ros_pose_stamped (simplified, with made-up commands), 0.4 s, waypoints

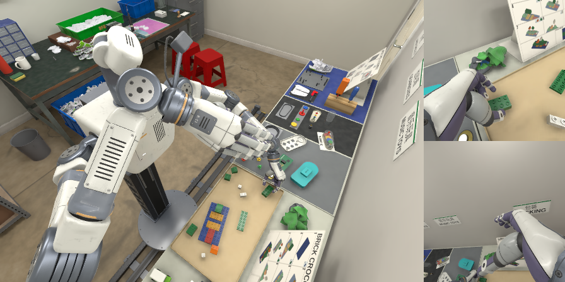R 485 6 724, 21 75 -62, 97 -24 4, 96, tips 15 -12 123, 21 106 124, 4 106 125, -13 107 122, -28 104 102. L 547 300 56, -9 -49 -87, -98 19 0, 27, tips 15 -18 124, 15 -76 125, 7 -43 74, -10 -40 66, -22 -39 59. Base. Camera 610 -297 1052, -37 53 -77, 82 57 0
right_pose: {position: {x: 0.4850, y: 0.0063, z: 0.7238}, orientation: {x: -0.702, y: -0.563, z: -0.353, w: 0.254}}
right_gripper: {position: 0.0960}
right_thumb: {thumb_x: 0.0149, thumb_y: -0.0120, thumb_z: 0.1231}
right_index: {index_x: 0.0211, index_y: 0.1056, index_z: 0.1242}
right_middle: {middle_x: 0.0039, middle_y: 0.1063, middle_z: 0.1253}
right_ring: {ring_x: -0.0126, ring_y: 0.1067, ring_z: 0.1216}
right_little: {little_x: -0.0282, little_y: 0.1044, little_z: 0.1022}
left_pose: {position: {x: 0.5471, y: 0.3004, z: 0.0560}, orientation: {x: 0.616, y: -0.745, z: 0.165, w: 0.199}}
left_gripper: {position: 0.0268}
left_thumb: {thumb_x: 0.0151, thumb_y: -0.0178, thumb_z: 0.1243}
left_index: {index_x: 0.0149, index_y: -0.0756, index_z: 0.1253}
left_middle: {middle_x: 0.0066, middle_y: -0.0435, middle_z: 0.0744}
left_ring: {ring_x: -0.0096, ring_y: -0.0400, ring_z: 0.0661}
left_little: {little_x: -0.0216, little_y: -0.0393, little_z: 0.0595}
base: {forward: 0.0000, left: 0.0000, turn_left: 0.000}

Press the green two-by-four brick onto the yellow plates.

right_pose: {position: {x: 0.4850, y: 0.0064, z: 0.7238}, orientation: {x: -0.702, y: -0.563, z: -0.353, w: 0.254}}
left_pose: {position: {x: 0.5469, y: 0.3007, z: 0.0257}, orientation: {x: 0.616, y: -0.744, z: 0.165, w: 0.199}}
left_gripper: {position: 0.0185}
left_thumb: {thumb_x: 0.0151, thumb_y: -0.0237, thumb_z: 0.1243}
left_index: {index_x: 0.0149, index_y: -0.0706, index_z: 0.1253}
left_middle: {middle_x: 0.0065, middle_y: -0.0435, middle_z: 0.0749}
left_ring: {ring_x: -0.0097, ring_y: -0.0407, ring_z: 0.0663}
left_little: {little_x: -0.0214, little_y: -0.0393, little_z: 0.0590}
base: {forward: 0.0000, left: 0.0001, turn_left: 0.000}
